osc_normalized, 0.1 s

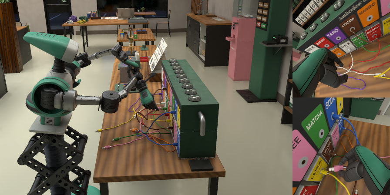R 605 41 155, 54 20 -81, 1 -97 -23, 1, tips 7 37 124, 16 60 126, 6 45 63, -10 43 55, -22 42 51. L 471 331 263, 0 0 -100, -98 -18 0, 13, tips 15 -27 124, 15 -67 126, 6 -44 74, -10 -40 66, -21 -39 60. Base. Camera 452 -1653 875, 5 93 -36, 100 -6 -2

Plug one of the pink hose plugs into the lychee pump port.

[-0.018, -0.019, -0.141, -0.078, -0.002, -0.001, 1.00, -0.005, -0.049, 0.029, -0.012, 0.046, 0.030, 0.000, 0.000, 0.000, 0.000, 0.000, 0.000, 0.000, 0.000, 0.000, 0.000, 0.000, 0.000, 0.000, 0.000, 0.000, 0.72, 0.000, 0.000, 0.000, 0.000, 0.000, 0.000, 0.000, 0.000, 0.000, 0.000, 0.000, 0.000, 0.000, 0.000, 0.000, 0.000, 0.000, 0.000]
